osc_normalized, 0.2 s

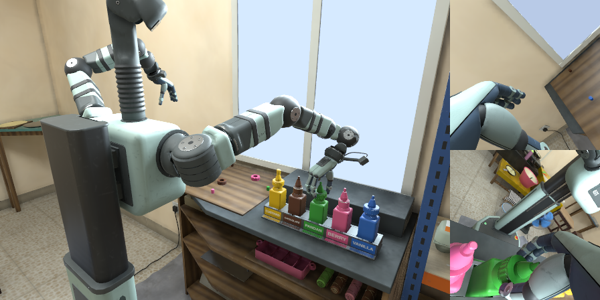R 481 -356 148, 0 1 -100, -85 52 0, 39, tips 15 11 105, 21 63 105, 6 63 105, -9 37 46. L 441 330 394, 0 0 -100, -99 -17 0, 81, tips 13 10 103, 18 -89 104, 3 -89 105, -11 -90 102. Base. Camera -377 -681 593, 72 61 -32, 64 -77 -2

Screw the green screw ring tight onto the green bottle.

[0.001, -0.001, -0.004, 0.003, 0.004, 0.659, -0.29, -0.007, -0.041, 0.000, 0.000, 0.047, 0.000, 0.000, 0.054, 0.000, 0.000, -0.006, 0.025, 0.001, 0.002, -0.001, 0.000, 0.000, 0.000, -1.00, 0.000, 0.000, 0.000, 0.000, 0.000, 0.000, 0.000, 0.000, 0.000, 0.000, 0.000, 0.000, 0.000, 0.000, 0.000]
